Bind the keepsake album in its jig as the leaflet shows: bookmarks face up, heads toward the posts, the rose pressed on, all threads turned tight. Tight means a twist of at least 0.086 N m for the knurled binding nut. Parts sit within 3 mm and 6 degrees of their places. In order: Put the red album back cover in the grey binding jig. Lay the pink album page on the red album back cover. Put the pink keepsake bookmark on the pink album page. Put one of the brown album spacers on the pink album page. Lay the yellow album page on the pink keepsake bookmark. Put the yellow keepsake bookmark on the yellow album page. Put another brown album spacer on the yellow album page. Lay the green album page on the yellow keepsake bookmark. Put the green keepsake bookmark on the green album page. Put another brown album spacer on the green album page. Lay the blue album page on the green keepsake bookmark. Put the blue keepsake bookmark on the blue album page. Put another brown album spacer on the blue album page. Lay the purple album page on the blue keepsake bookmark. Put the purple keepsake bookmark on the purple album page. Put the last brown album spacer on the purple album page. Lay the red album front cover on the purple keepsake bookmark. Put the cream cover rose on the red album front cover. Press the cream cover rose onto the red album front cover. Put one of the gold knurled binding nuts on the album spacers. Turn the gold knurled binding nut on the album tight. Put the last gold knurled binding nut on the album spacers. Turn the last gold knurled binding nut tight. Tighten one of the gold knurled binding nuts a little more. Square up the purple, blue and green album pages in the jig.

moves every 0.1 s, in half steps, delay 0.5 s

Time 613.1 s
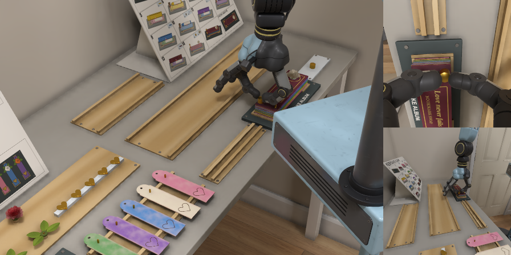C536 R538699549497600502428496569008t500481658i530606671m500512661r470605671e550520512

hold
hold
R502498496500492500500t500504498i500499500m500492496
R500496496500482500500t500499500i500501499m500499500r500502500
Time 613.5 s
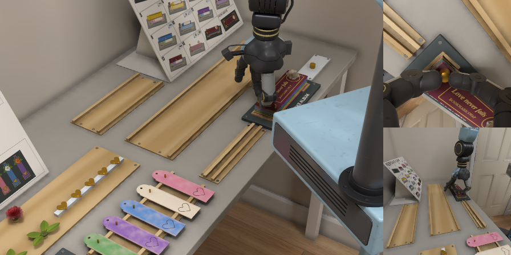C536 R538699549499600504487496599007t500481658i530599674m500512661r470599674e540522505

R500496496500462500500m500501500
R500496496498442500500t500499500r500501500
R500498496498416500500t500498500m500502500e533492522
R500498498500394500500t500497500m500502500
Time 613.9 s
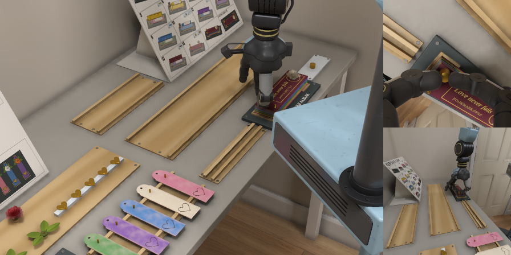C536 R538699549499600504493496600007t500481658i530596676m500512661r470595676e540522504

R500498498500384500500t500495500m500504500
R502498498500384500500t500494500
R502500498500384500500t500494500
R502500498500384500500
